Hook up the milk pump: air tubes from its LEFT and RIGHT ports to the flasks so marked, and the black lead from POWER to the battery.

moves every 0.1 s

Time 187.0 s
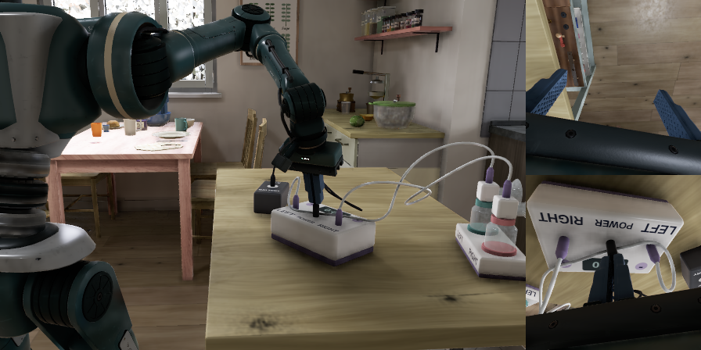C514 R530571476517592535412498547004e495484518 L424536555500600500402500520110e349488554

hold
R499500500500500500500
hold
R500499500
R500499500
R500499500500500500520
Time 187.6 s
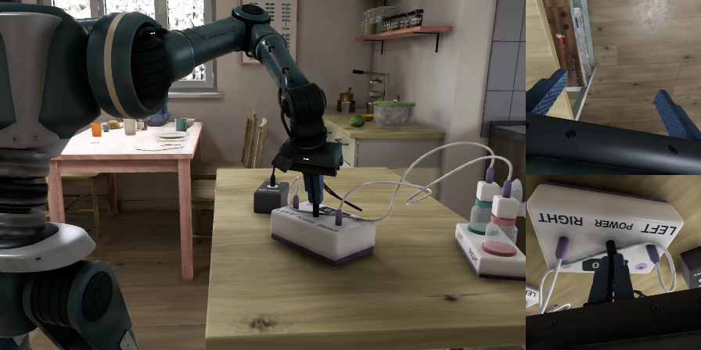C514 R530571476517592535412498547004e495484518 L424536555500600500402500520110e349488554

hold
hold
hold
R500500500500500500504
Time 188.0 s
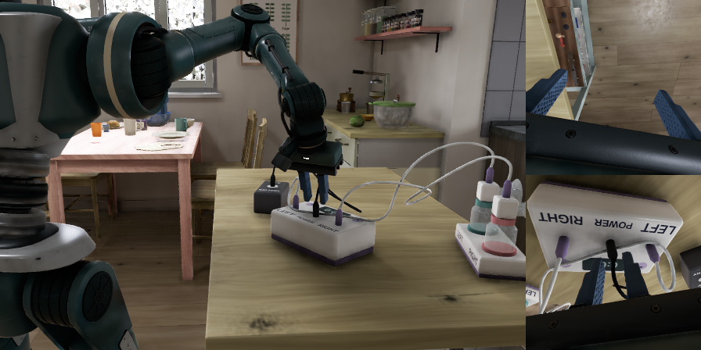C514 R530570476517592535412498547024e495484518 L424536555500600500402500520110e349488554

R499492497
R497481493501500499511
R494471488
R492464485500500500517
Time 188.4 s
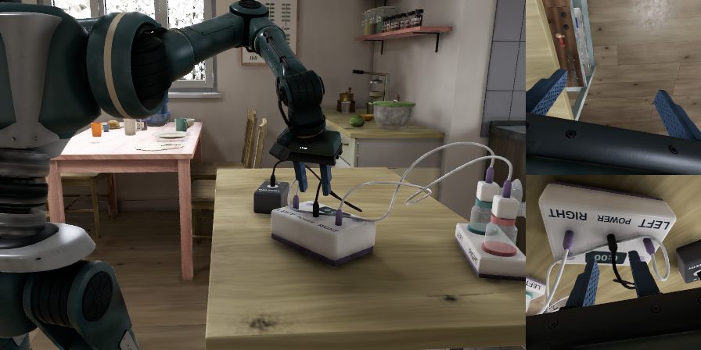C514 R529563473518592536412499547038e494481517 L424536555500600500402500520110e349488554

R490462484
R490463484500500500513
R492469486
R495478489
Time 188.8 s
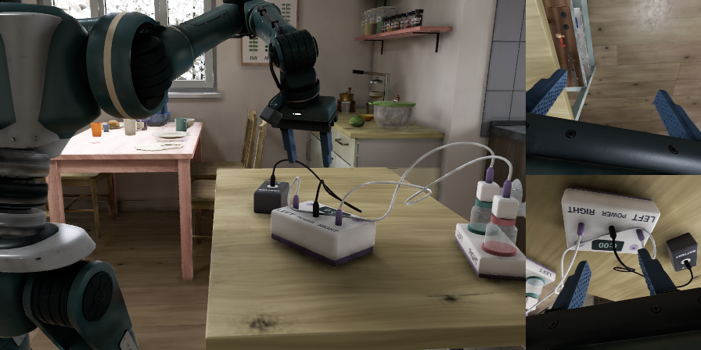C514 R525548467518592535412499547060e493475515 L424536555500600500402500520110e349488554

R497488494500500501500
hold
hold
hold
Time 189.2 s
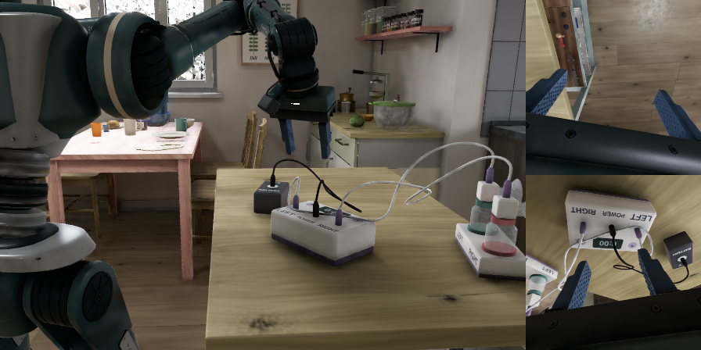C514 R525544465517592535412498547060e493474515 L424536555500600500402500520110e349488554

hold
hold
hold
hold
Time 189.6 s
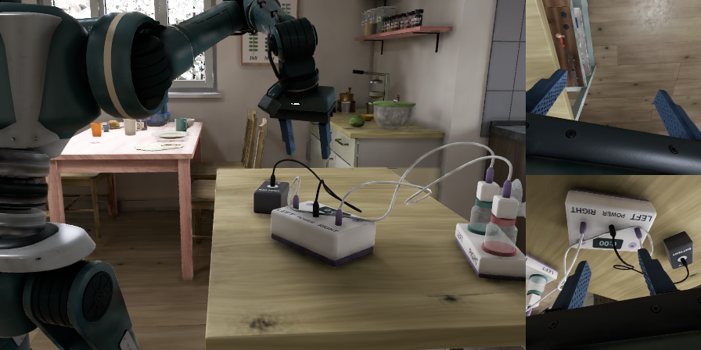C514 R525544465517592535412498547060e493474515 L424536555500600500402500520110e349488554

hold
hold
hold
hold
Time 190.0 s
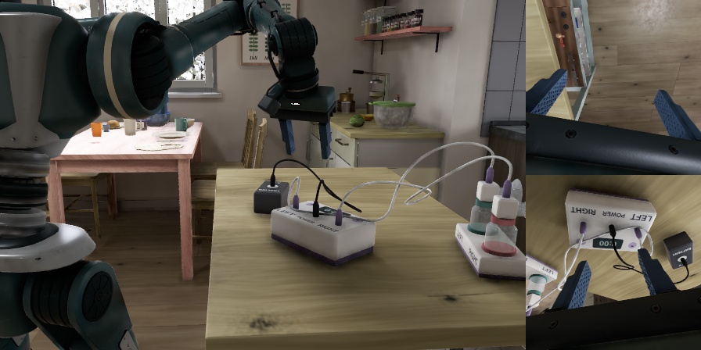C514 R525544465517592535412498547060e493474515 L424536555500600500402500520110e349488554

done
